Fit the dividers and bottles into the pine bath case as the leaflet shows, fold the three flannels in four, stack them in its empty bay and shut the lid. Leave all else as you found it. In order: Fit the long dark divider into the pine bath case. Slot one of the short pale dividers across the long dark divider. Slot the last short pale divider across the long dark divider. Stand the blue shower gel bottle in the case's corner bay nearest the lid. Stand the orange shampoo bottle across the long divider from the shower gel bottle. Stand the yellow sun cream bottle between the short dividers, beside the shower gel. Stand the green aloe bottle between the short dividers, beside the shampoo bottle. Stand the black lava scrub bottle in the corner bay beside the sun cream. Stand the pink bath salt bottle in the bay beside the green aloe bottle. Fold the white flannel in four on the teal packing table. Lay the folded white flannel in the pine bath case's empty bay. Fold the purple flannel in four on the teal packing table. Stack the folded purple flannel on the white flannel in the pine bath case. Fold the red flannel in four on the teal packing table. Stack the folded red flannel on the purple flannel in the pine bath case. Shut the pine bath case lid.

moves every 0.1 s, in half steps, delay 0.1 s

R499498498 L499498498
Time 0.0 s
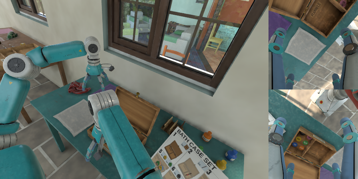C537 R482618312500600499432501573126t500427623i572500623m500572623r428500623e513577248 L455610395500600500567500426126t500573623i573500623m500427623r427500623e390574368

E490501
E466504
E432508
E401511
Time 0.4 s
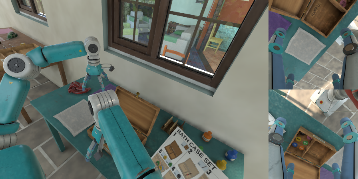C537 R482618312500600499432501573126t500427623i572500623m500572623r428500623e513577248 L455610395500600500567500426126t500573623i573500623m500427623r427500623e390574368

L499496499 E381513
E378513
E393512
E424509
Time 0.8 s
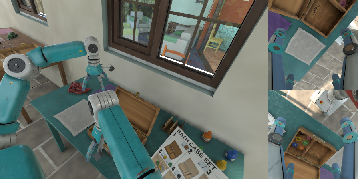C537 R482618312500600499432501573126t500427623i572500623m500572623r428500623e513577248 L455610395500600500567500426126t500573623i573500623m500427623r427500623e390574368

hold
hold
hold
hold
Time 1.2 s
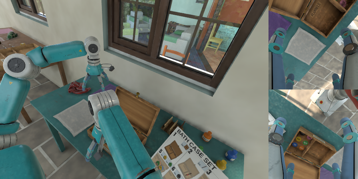C537 R482618312500600499432501573126t500427623i572500623m500572623r428500623e513577248 L455610395500600500567500426126t500573623i573500623m500427623r427500623e390574368

hold
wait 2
R498494500 L498496500
R498490498e507502505 L498490498e497498505
R496482497e512504511 L498482498e496496511
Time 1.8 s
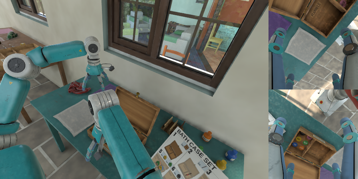C537 R482617312500600499432501573126t500427623i572500623m500572623r428500623e513577248 L455609395500600500567500426126t500573623i573500623m500427623r427500623e390574368

R498476498e512498511 L496474499e495490513
R498468500e510490510 L496466499e498482510
R498460500e508482510 L498460498e498474508
R498454498e506476509 L498454498e500470508
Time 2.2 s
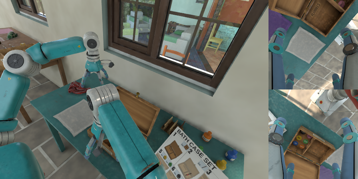C537 R482612312500600499432501573126t500427623i572500623m500572623r428500623e515577250 L455603395500600500567500426126t500573623i573500623m500427623r427500623e390572370

R498450498e505472507 L498448498e503468505
R498446498e500470508 L498446500e505466503
R498448498e501470506 L500450498e504466503
R498452500e501468506 L500452498e502464502
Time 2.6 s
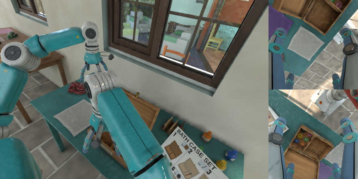C537 R482601312500600499432501573126t500427623i572500623m500572623r428500623e516571252 L455593395500600500567500426126t500573623i573500623m500427623r427500623e391565371

R500456500e501468504 L498454500e500464502
R498456500e501468504 L498454500e500464502
R498454498e501468504 L498456498e502464502
R498456498e502466502 L498456498e499464504
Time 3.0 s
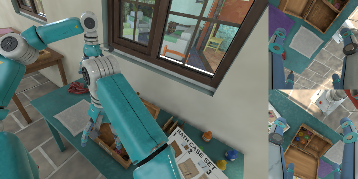C537 R482592312500600499432501573126t500427623i572500623m500572623r428500623e516564253 L455583395500600500567500426126t500573623i573500623m500427623r427500623e391557372

R498456498e502466502 L498456500e499464504
R498454500e501466504 L498454500e502462502
R498456500e501466504 L500454498e502462502
R500456498e502464502 L500454498e502462502
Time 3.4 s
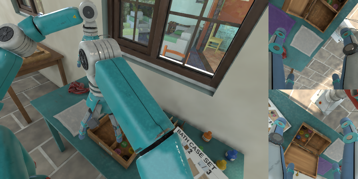C537 R482582312500600499432501573126t500427623i572500623m500572623r428500623e516556254 L455574395500600500567500426126t500573623i573500623m500427623r427500623e391549372

R500452498e502464502 L498454500e502462502
R498454500e501464504 L498454498e500462502
R496454499e501464504 L498454498e502462502
R498456498e501464504 L498456498e502462502
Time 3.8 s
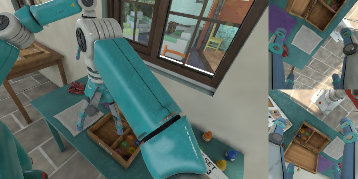C537 R482573312500600499432501573126t500427623i572500623m500572623r428500623e517548255 L455565395500600500567500426126t500573623i573500623m500427623r427500623e392541373

R500456498e502466502 L498458500e500464502
R498460500e501468504 L498458500e500464502
R498456500e501466504 L498454500e502464502
R498456498e501466504 L498456498e501464504
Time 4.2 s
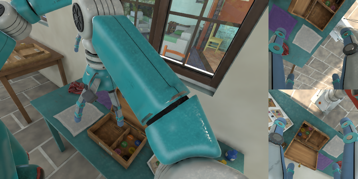C537 R482564312500600499432501573126t500427623i572500623m500572623r428500623e517541256 L455556395500600500567500426126t500573623i573500623m500427623r427500623e392533373

R498456498e502466502 L498456498e501464504
R498456498e501466504 L498456498e502462502
R498458500e501466504 L498458498e499464504
R498456500e501466504 L498456498e501464504
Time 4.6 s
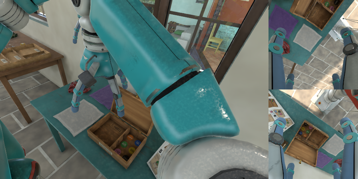C537 R482555312500600499432501573126t500427623i572500623m500572623r428500623e517533257 L455547395500600500567500426126t500573623i573500623m500427623r427500623e392525374

R498456498e501466504 L498456500e501464504
R498456498e501466504 L500456500e502462502
R498458498e503466505 L498458498e501464504
R498456498e501466504 L498456498e501464504
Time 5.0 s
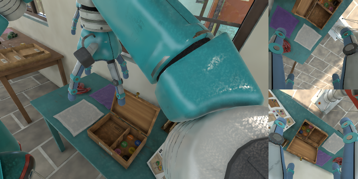C537 R482546312500600499432501573126t500427623i572500623m500572623r428500623e517526258 L455538395500600500567500426126t500573623i573500623m500427623r427500623e393517374

R498456498e501466504 L498454500e501464504
R498454500e501464504 L498454498e501464504
R498458500e502464502 L498458498e499466506
R498466498e504466501 L498466498e496468507
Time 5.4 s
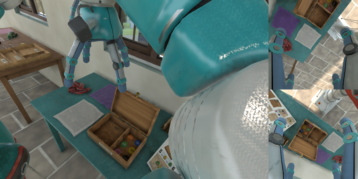C537 R482537312500600499432501573126t500427623i572500623m500572623r428500623e518518259 L455529395500600500567500426126t500573623i573500623m500427623r427500623e393509375

R498474498e504474499 L498474498e496476509
R498480498e502482500 L498480500e498486508
R498488500 L498488500e501496504
hold
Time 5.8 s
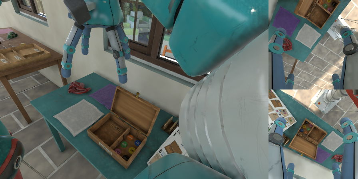C537 R482533312500600499432501573126t500427623i572500623m500572623r428500623e518512259 L455525395500600500567500426126t500573623i573500623m500427623r427500623e393504377

hold
hold
hold
E504508
E515532
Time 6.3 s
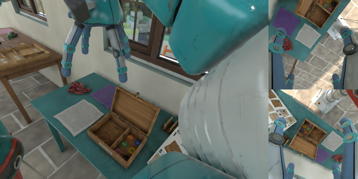C537 R482533312500600499432501573126t500427623i572500623m500572623r428500623e518512259 L455525395500600500567500426126t500573623i573500623m500427623r427500623e393504377

E529564
E541592
E546603
E542592
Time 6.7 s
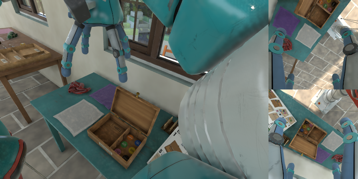C537 R482533312500600499432501573126t500427623i572500623m500572623r428500623e518512259 L455525395500600500567500426126t500573623i573500623m500427623r427500623e393504377

E529563
hold
hold
hold
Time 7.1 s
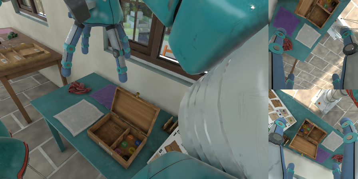C537 R482533312500600499432501573126t500427623i572500623m500572623r428500623e518512259 L455525395500600500567500426126t500573623i573500623m500427623r427500623e393504377

hold
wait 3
E512500
E538500
E571500
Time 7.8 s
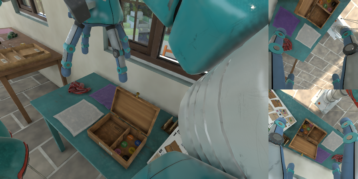C537 R482533312500600499432501573126t500427623i572500623m500572623r428500623e518512259 L455525395500600500567500426126t500573623i573500623m500427623r427500623e393504377

E604500
E628500
E641500
E640500
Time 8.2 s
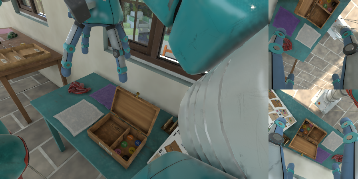C537 R482533312500600499432501573126t500427623i572500623m500572623r428500623e518512259 L455525395500600500567500426126t500573623i573500623m500427623r427500623e393504377

E626500
E599500
E563500
L498496498
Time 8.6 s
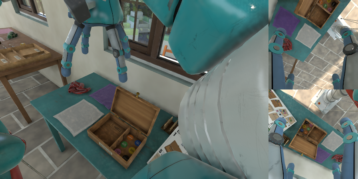C537 R482533312500600499432501573126t500427623i572500623m500572623r428500623e518512259 L455525395500600500567500426126t500573623i573500623m500427623r427500623e393504377

hold
hold
hold
hold
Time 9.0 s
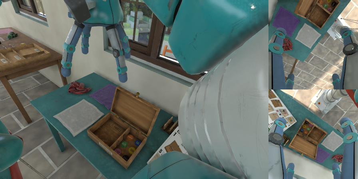C537 R482533312500600499432501573126t500427623i572500623m500572623r428500623e518512259 L455525395500600500567500426126t500573623i573500623m500427623r427500623e393504377

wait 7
B500500494
B500500481
B500500463
R499496494 L501496494 B500499448
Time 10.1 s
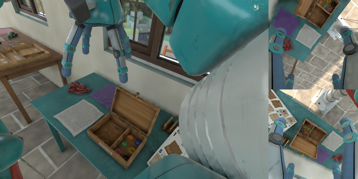C537 R483533311500600499433501575126t500427623i572500623m500572623r428500623e518512257 L457525395500600500566500425126t500573623i573500623m500427623r427500623e395504377

B500497439
B500495434
R502500500 L502500502 B500494432
B500492438
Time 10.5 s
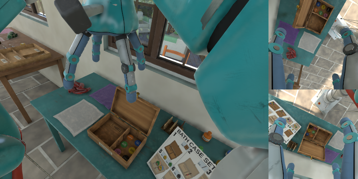C537 R490532299500600499447501585126t500427623i572500623m500572623r428500623e515512240 L479524385500600500552500415126t500573623i573500623m500427623r427500623e414504380

B500489449
B501487462
B501485475
B504484491
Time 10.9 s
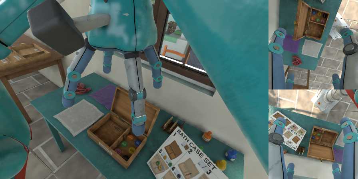C537 R494533288500600499461501592126t500427623i572500623m500572623r428500623e510512226 L497525375500600500538500408126t500573623i573500623m500427623r427500623e432504379

R495496502 L493496503 B513483497
R498496501 L496496500 B525483506
L509500500 B538484519
L513504507 B548485522
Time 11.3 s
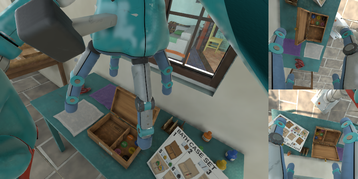C537 R498532285501600499466501594126t500427623i572500623m500572623r428500623e512512223 L505524372500600500533500406126t500573623i573500623m500427623r427500623e443504380

B556486521
B562487521
B566488522
B567489522
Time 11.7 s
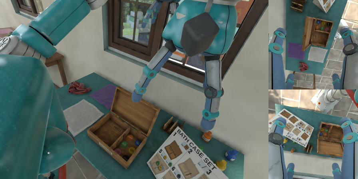C537 R521533293500600499466501594126t500427623i572500623m500572623r428500623e533512230 L528525380500600500533500406126t500573623i573500623m500427623r427500623e464504388

B565490522
B559491522
B551492523
B541492523
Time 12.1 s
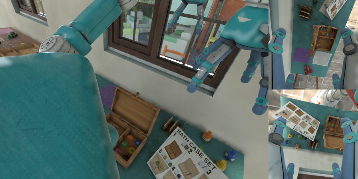C537 R546533302500600499466501594126t500427623i572500623m500572623r428500623e557512239 L554525389499600500533500405126t500573623i573500623m500427623r427500623e488504396

R487494496 B529492523
B516492524
B507492527
B503494524
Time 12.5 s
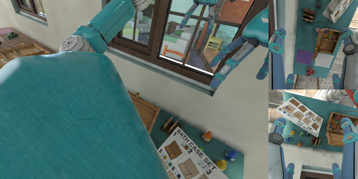C537 R557533307500600499464501593126t500427623i572500623m500572623r428500623e569512244 L562525394499600500535500406126t500573623i573500623m500427623r427500623e497504401

B502495527
B502496537
L501500502 B502497547
B502498557
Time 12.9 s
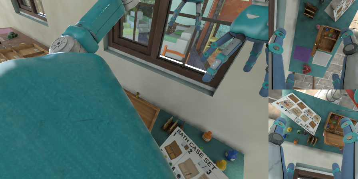C537 R554532313500600499456501590126t500427623i572500623m500572623r428500623e573512252 L552524400500600500543500410126t500573623i573500623m500427623r427500623e487504402

R497498503 L497498503500498500500 B502500565
B502502570
B502504575
L500498500 B502506578
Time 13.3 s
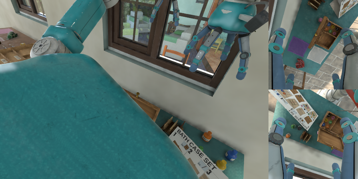C537 R548532327500600499441501580126t500427623i572500623m500572623r428500623e578512270 L530525412500600500559500419126t500573623i573500623m500427623r427500623e466504401

L498498502 B502508578
B502511575
B501514569
R500498500 B501517561
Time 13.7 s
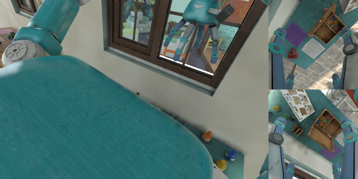C537 R538533342501600499423501564126t500427623i572500623m500572623r428500623e580512294 L500525421500600500577500436126t500573623i573500623m500427623r427500623e441504395

B500519554
B500521546
B499523538
B499525530
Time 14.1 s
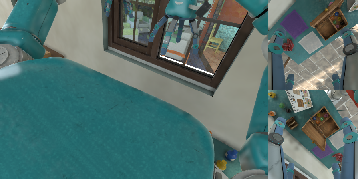C537 R529533352501600499414501550126t500427623i572500623m500572623r428500623e579512312 L479525424500600500586500449126t500573623i573500623m500427623r427500623e425504388

B499526522
L499496496
L499496496
R499496496
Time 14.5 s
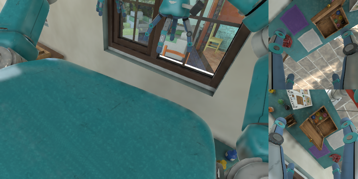C537 R526533354501600499411501546126t500427623i572500623m500572623r428500623e578512316 L472525423500600500589500454126t500573623i573500623m500427623r427500623e420504385

L501496496500502500500
hold
hold
hold
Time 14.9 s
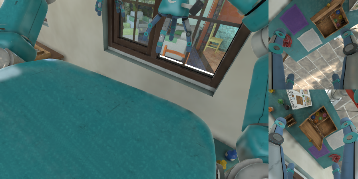C537 R525532354501600499411501545126t500427623i572500623m500572623r428500623e577512316 L472524422500600500589500454126t500573623i573500623m500427623r427500623e419504384

R499498498
L499498498
hold
B500500500 E497500
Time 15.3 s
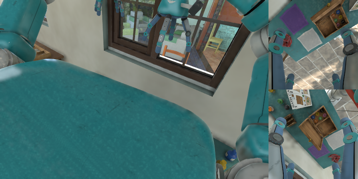C537 R525532354501600499411501545126t500427623i572500623m500572623r428500623e577512316 L471524422500600500589500454126t500573623i573500623m500427623r427500623e419504383

L499496498 E481500
E454500
R500494494 L505496495500502500500 E421500
R508498500500502500500 L514500503 E390500
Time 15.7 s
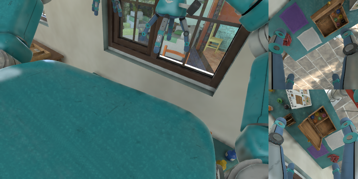C537 R523532353501600499410501544126t500427623i572500623m500572623r428500623e577512317 L468524421500600500589500455126t500573623i573500623m500427623r427500623e417504382

E366500
R496498494 L494496494 E350500
R491496493 L487494492 E345500
R493496498500498500500 L490496495 E349500
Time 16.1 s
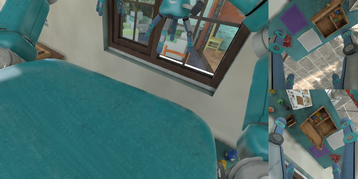C537 R526533354501600499411501546126t500427623i572500623m500572623r428500623e578512316 L472525422499600499588500453126t500573623i573500623m500427623r427500623e420504383

R499498503 E365500
L501500502500498500500 E389500
E421500
L495496496 E455500
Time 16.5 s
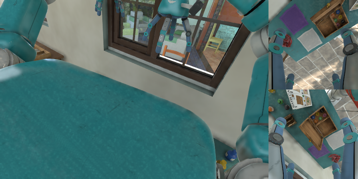C537 R525533354501600499411501545126t500427623i572500623m500572623r428500623e577512316 L471525422500600499589500454126t500573623i573500623m500427623r427500623e419504384

hold
hold
R500498500
hold
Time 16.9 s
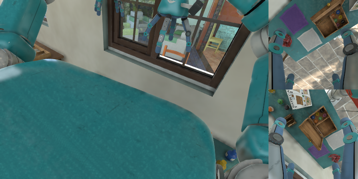C537 R525532354501600499411501545126t500427623i572500623m500572623r428500623e577512316 L471524422500600500589500454126t500573623i573500623m500427623r427500623e419504384

hold
hold
B500500503
B500500513
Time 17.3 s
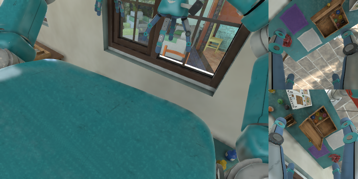C537 R525532354501600499411501545126t500427623i572500623m500572623r428500623e577512316 L471524422500600500589500454126t500573623i573500623m500427623r427500623e419504384

B500500531
B500501548
L493496496 B500502557
B500504559
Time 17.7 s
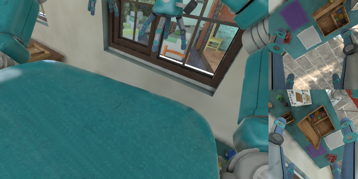C537 R520532357501600499408501538126t500427623i572500623m500572623r428500623e575512324 L461524421500600500592500461126t500573623i573500623m500427623r427500623e412504378

R500498503 B500506557
B500508548
B500510531
hold
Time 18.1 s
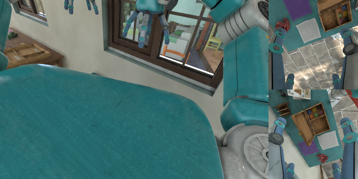C537 R508532363501600499403501523126t500427623i572500623m500572623r428500623e568512338 L440524416500600499597500476126t500573623i573500623m500427623r427500623e398504366

R503498494 L504496496
hold
hold
hold
